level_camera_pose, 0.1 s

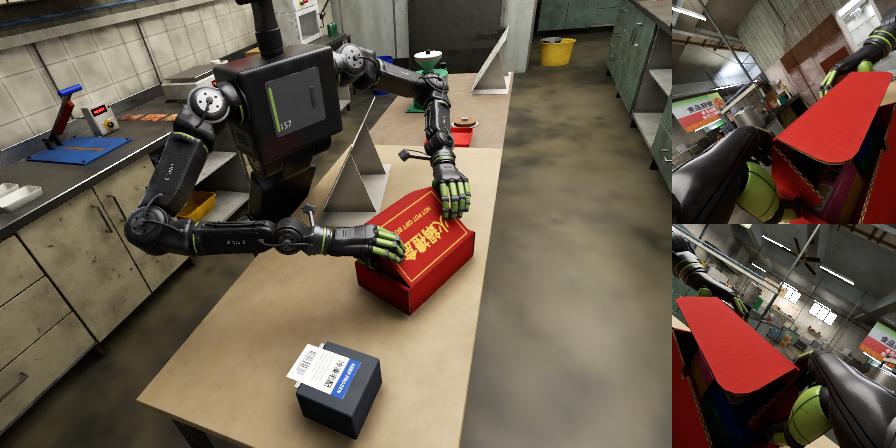R 34 560 670, 59 81 4, 81 -58 -11, 57, tips 15 11 124, 21 83 126, 4 83 125, -12 83 121, -28 86 109. L 197 563 815, -10 81 -58, -5 57 82, 57, tips 15 -11 124, 21 -83 125, 4 -83 125, -12 -84 122, -28 -86 109. Base. Camera 1455, -8 56 82, 99 14 0
R509640417559581504581442489057t500500500i500500500m500500500r500500500l500500500 L549641454490581442495557582057t500500500i500500500m500500500r500500500l500500500 B500500500

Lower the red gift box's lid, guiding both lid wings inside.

R507638416558581504581442489067t501493500i501504500m500506500r500506500l500505500 L549641454490581442495557582056i500502500
